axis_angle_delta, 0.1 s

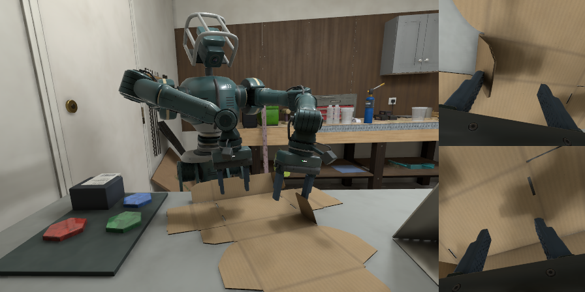R 498 -69 76, -1 7 -100, -22 -97 -7, 64. L 600 56 69, -1 -21 -98, -8 -98 21, 77. Base. Camera 1067 -289 331, -93 29 -20, 31 95 -4

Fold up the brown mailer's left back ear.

right position: -2.3 -2.3 4.1; rotation: 0.27 0.09 -0.96 15.0; gripper: 2.8
left position: -4.0 -0.7 -0.3; rotation: 1.00 -0.02 -0.01 6.5; gripper: 10.0
base: 0.0 0.0 0.0
